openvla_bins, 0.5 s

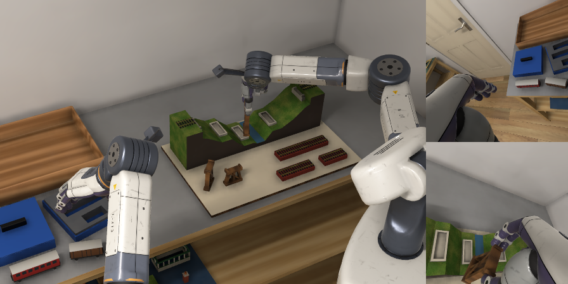R 98 -105 1994, -2 77 64, 2 -64 77, 43, tips 15 18 124, 24 77 125, 6 77 125, -10 43 56, -22 42 51. L -229 135 1393, -2 77 64, 88 32 -34, 96, tips 15 12 123, 21 -106 124, 4 -106 125, -13 -107 122, -28 -104 102. Base. Camera 1373, 3 -77 -64

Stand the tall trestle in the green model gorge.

120 114 151 130 75 82 75 128 128 128 128 128 128 128 128 128 128 128 128 128 128 128 128 128 128 128 128 128 255 128 128 128 128 128 128 128 128 128 128 128 128 128 128 128 128 128 128
